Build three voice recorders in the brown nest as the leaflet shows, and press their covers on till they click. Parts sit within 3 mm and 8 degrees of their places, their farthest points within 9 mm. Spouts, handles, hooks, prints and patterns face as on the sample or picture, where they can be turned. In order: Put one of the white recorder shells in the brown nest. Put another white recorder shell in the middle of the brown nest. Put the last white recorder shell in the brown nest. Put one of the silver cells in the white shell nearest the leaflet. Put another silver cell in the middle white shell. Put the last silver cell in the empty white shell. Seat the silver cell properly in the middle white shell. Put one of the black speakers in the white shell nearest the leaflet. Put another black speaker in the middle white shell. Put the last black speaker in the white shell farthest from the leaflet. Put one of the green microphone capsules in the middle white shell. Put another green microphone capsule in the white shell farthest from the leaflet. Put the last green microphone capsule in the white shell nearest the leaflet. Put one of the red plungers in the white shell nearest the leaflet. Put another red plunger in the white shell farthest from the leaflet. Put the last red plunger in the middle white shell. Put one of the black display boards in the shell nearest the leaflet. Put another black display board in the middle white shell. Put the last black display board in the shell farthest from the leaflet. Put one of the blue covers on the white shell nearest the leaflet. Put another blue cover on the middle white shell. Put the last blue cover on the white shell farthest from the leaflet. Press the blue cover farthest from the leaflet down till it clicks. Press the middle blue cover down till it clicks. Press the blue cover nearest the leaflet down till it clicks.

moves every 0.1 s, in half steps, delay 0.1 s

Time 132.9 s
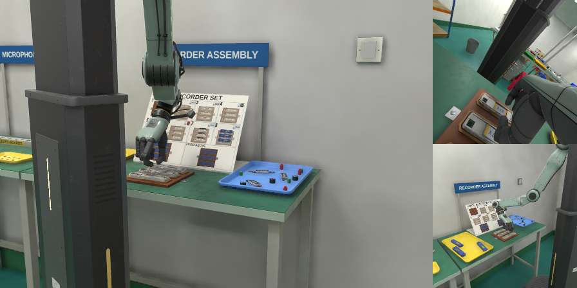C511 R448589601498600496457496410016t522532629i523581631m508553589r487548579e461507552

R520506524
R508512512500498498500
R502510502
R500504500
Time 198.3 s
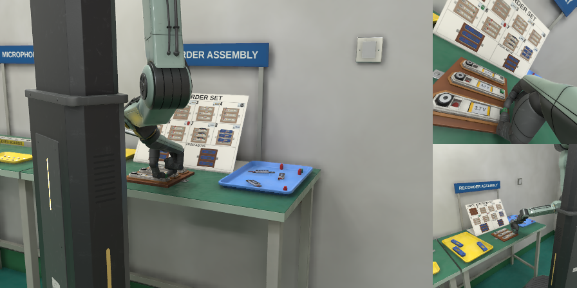C511 R458597590505600505570493571002t522541629i524570631m508553580r487550571e470516487

Rt500497500i500503500
Ri500504500m500500501r500500501
Rt500499500i499503500m500499505r500499504
hold
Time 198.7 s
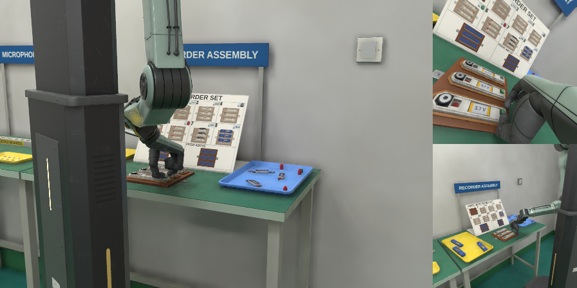C511 R458597590505600505570493571006t522538629i524573631m508553581r487550571e470516487

Rr500499503
hold
R500502500
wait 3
R500496500
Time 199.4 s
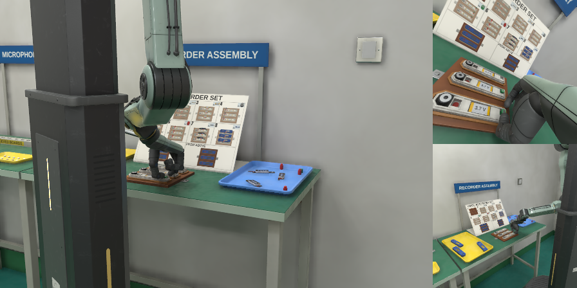C511 R458597590504600505570493571006t522538628i524575631m508552585r487548575e470516487

R500488500
R510476502m500500501r500500502
R526464506498498500500m500500503r500500503
R546464511498496500500r500500503
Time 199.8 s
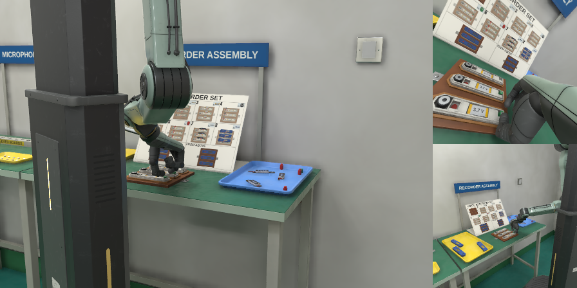C511 R459594590505600505570493571006t522538629i524575631m508552585r487548576e471516486

R564478517500496502500m500500503r500500502
R574492519500496502500
R578496519498494500500r500500501
R578496521500494500500
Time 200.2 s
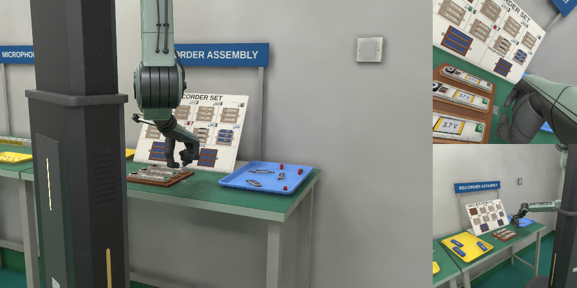C511 R472589593503600503568496574006t522538629i524575631m508552589r487548579e466515482

R580498521500494500500
R584500521500494500500
R588498523500496500500
R590498523498496500500
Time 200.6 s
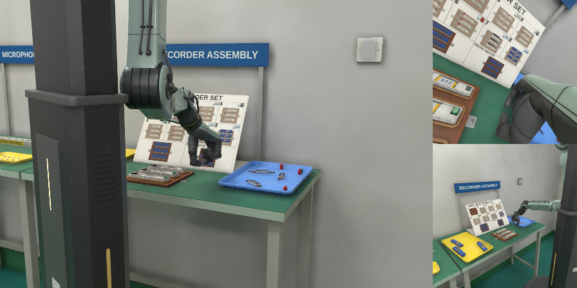C511 R490588598501600503564497577006t522538629i524575631m508552589r487548580e460516486

R598498527498494500500
R606500527498492500500
R602498527498492498500
R592496523498494498500
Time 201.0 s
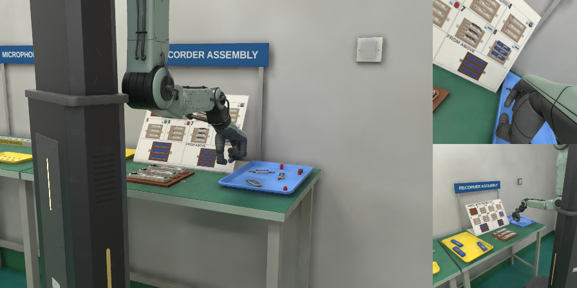C511 R512588603500600501560499580006t522538629i524575631m508552589r487548580e460518499

R564498515
R532498508500498500500
R510500502
hold
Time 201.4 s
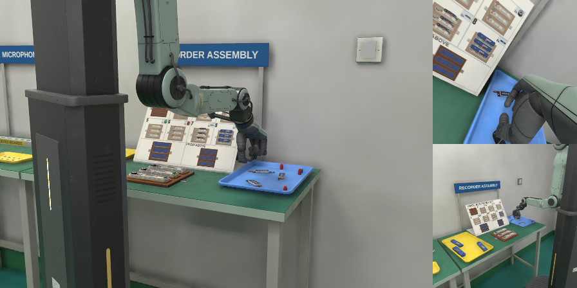C511 R527588607499600500557500582006t522538629i524575631m508552589r487548580e466518509

R500500500
hold
hold
R500498500
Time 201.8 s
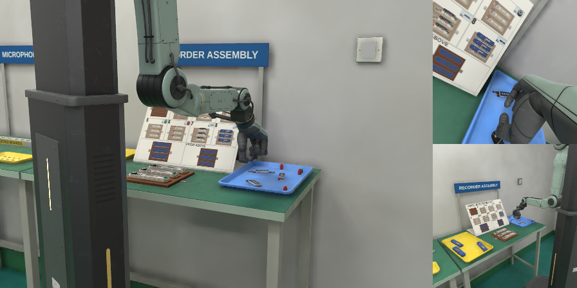C511 R527588607500600500557500582006t522538629i524575631m508552589r487548580e466518509

Re498512498
Re498524496
Re498532496
Re498534498
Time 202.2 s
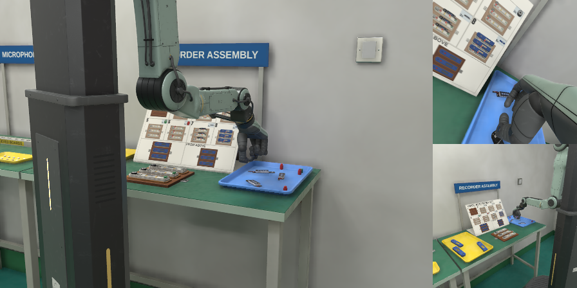C511 R527588607500600500557500582006t522538629i524575631m508552589r487548580e466520509

Re498534498
Re500532500
R500500500e500526500
Re500518500
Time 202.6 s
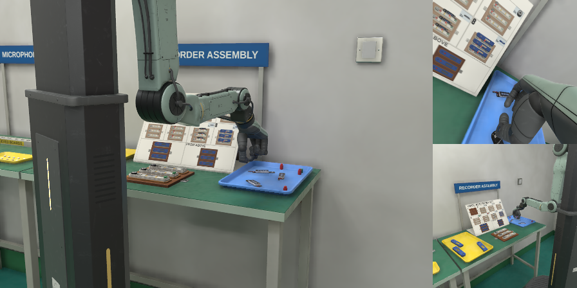C511 R527588607500600500557500582006t522538629i524575631m508552589r487548580e465528508

hold
hold
R506500502t500499500i500501500
R518502506498498500500
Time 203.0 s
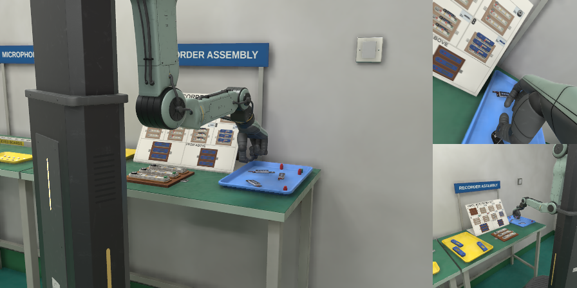C511 R527588607500600500557500582006t522538629i524575631m508552589r487548580e465530508

R542502513496496502500
R568502519492492504500
R590502525490490506500
R602502529490490506500
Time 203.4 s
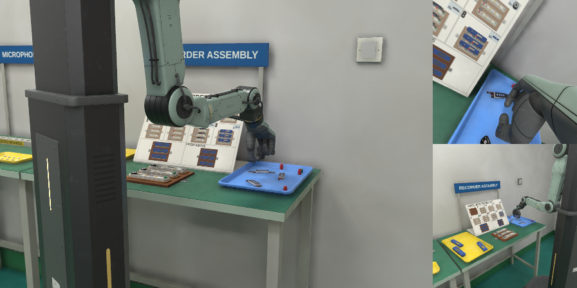C511 R536588609498600497554504584007t522537629i524576631m508552589r487548580e471529515

R602500529490490506500
R598498529490490504500
R590500525490492502500
R580500523492492502500
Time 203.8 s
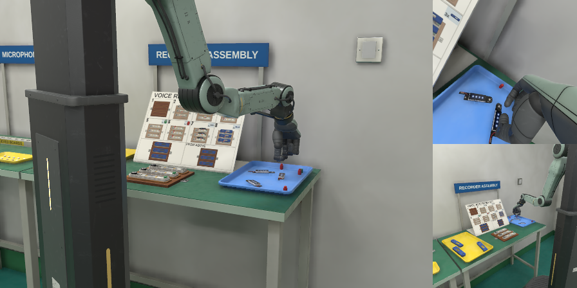C511 R556589614494599489548512587008t522537629i524576631m508552589r487548580e491522533

R572502519494492502500
R560506515494494502500
R546512513496496502500
R528516508498498500500
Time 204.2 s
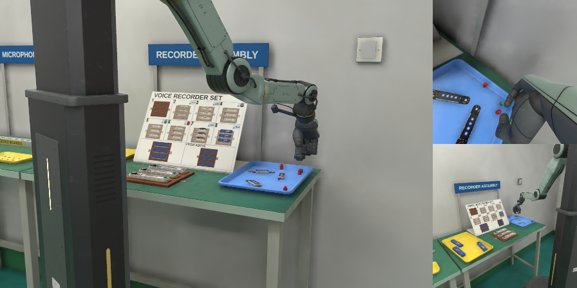C511 R574589619492598482541520589008t522537629i524576631m508552589r487548580e508510545

R510516502
R500510500
hold
hold
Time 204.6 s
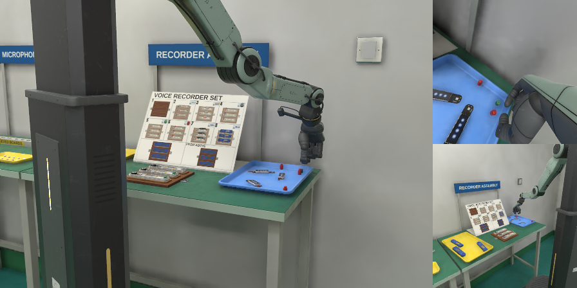C511 R578592620491598481540521589008t522537629i524576631m508552589r487548580e513505548

hold
hold
R496504502
R490512504
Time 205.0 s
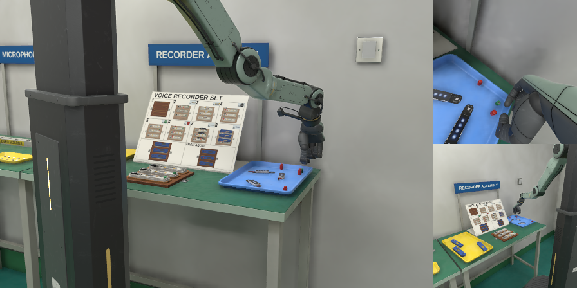C511 R578593620492598481540521589008t522537629i524576631m508552589r487548580e513505548

R488520506
R490524504
R496518504
R498512500
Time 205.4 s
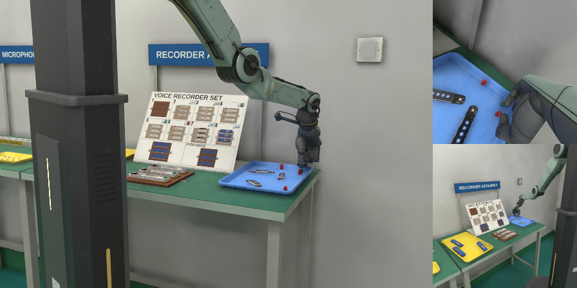C511 R576597621492598481540521589008t522537629i524576631m508552589r487548580e513505549

R494506494
R486504488
R474504482
R466504476
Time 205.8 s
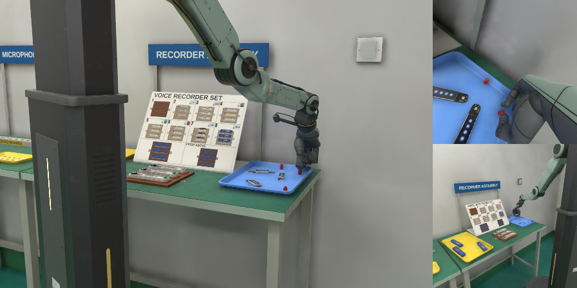C511 R574597620492598481540520589007t522537629i524575630m508552589r487548580e511506548

R470504478
R480504484
R492498492
R498492498
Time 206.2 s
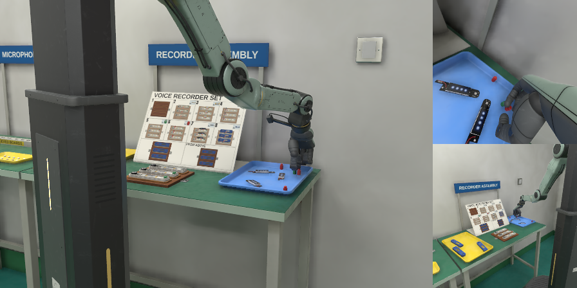C511 R569597616492598482540520589007t522537629i524575630m508552589r487548580e504513542

R500486500
R500484500502500500500
R502488504508500496500
R508494508516500492500
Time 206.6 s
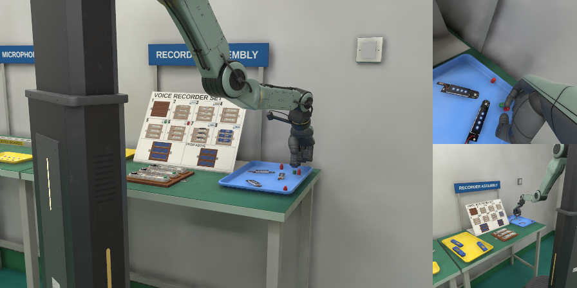C511 R569594617493598483540519590007t522537629i524576631m508552589r487548580e503514541

R512498512526500490500
R512502514530500488500
R510508508522500490500
R506510504512500494500
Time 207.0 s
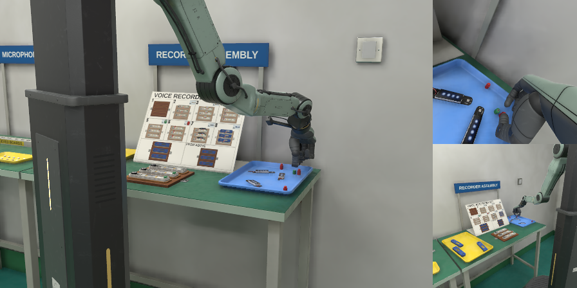C511 R572595620501600501541499591008t522537629i524576631m508552589r487548580e500518536

hold
hold
R500500500
hold
R500500500
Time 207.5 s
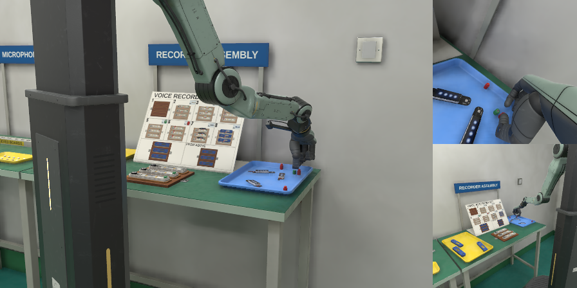C511 R572596620502600504541495591008t522537629i524576631m508552589r487548580e499518535

hold
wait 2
R494504504502500500500
R490510506
R488518506
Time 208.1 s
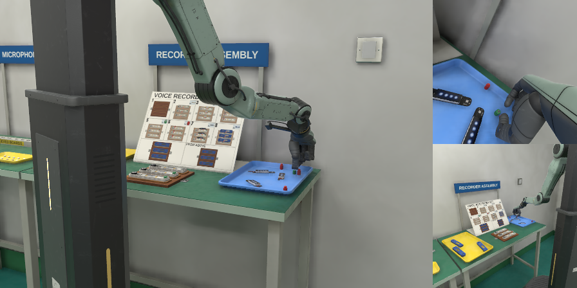C511 R572596621502600505541495591008t522537629i524576631m508552589r487548580e499518535

R490522504
R496518502
R500512500
hold
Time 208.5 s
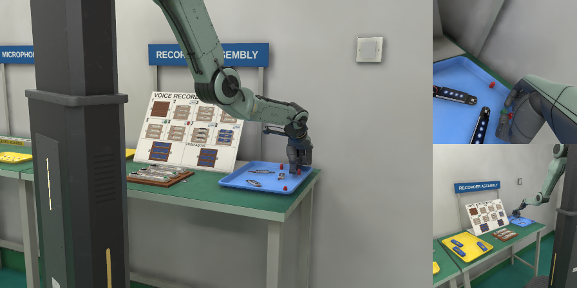C511 R570601622502600505541495591008t522537629i524576631m508552589r487548580e499518536

hold
Rt500502500i500498500
Rt500505500i501495500
Ri501495500
Ri501495500
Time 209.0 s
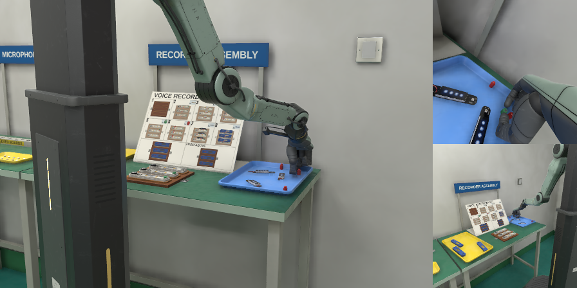C511 R570601622502600505541495591005t522539629i524574631m508552589r487548580e499518536

Rt500502500i500495500
Rt500498500i500499500
Rt500500499i500498498m500500499r500500499
Rm500500496r500500496
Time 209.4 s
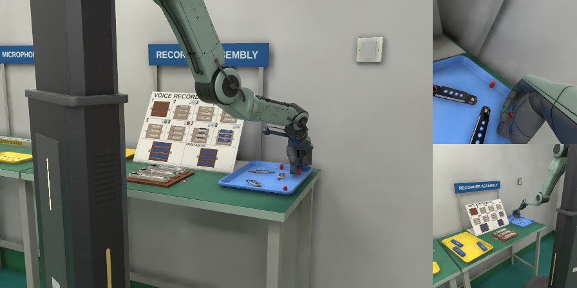C511 R570601622502600505541495591000t522541629i524569631m508552589r487548580e499518536

Rt501504499i501497499
Ri500497500m500500496r500500496
Rm500500496r500500497
Ri500497499m500500496r500501497
